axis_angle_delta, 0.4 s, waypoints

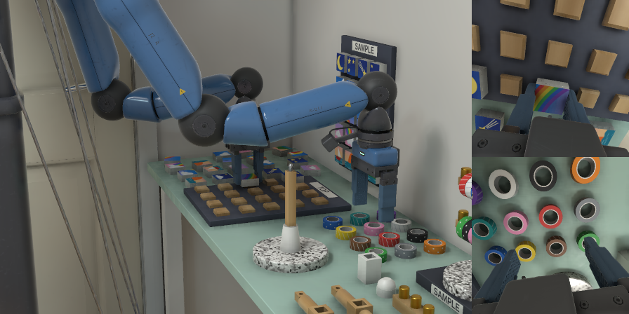R 549 -362 77, 0 0 -100, 0 -100 0, 94. L 438 40 35, 0 0 -100, -100 3 0, 41. Base. Camera -149 -1628 568, 31 91 -26, 95 -32 -1

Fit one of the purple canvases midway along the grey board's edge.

right position: 0.0 0.0 -0.1
left position: 0.0 0.0 -0.6; rotation: -0.01 0.30 0.95 0.3; gripper: 3.1
base: 0.0 0.0 0.0
